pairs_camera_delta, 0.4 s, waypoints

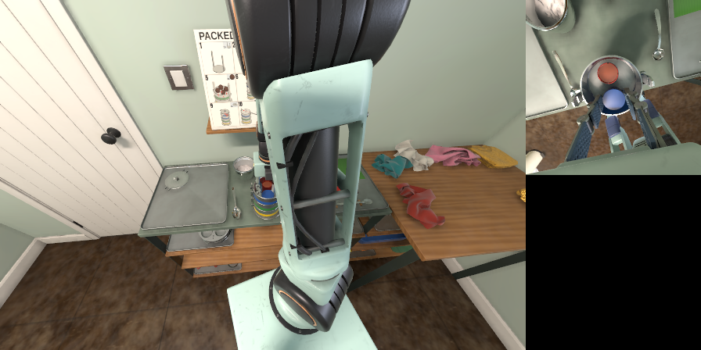R 19 65 673, 0 67 74, 100 -7 6, 46. Base. Head -20 48. Camera 688, 0 -67 -74

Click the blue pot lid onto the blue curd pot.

position x=+0 y=+1 z=+1 grip=-8
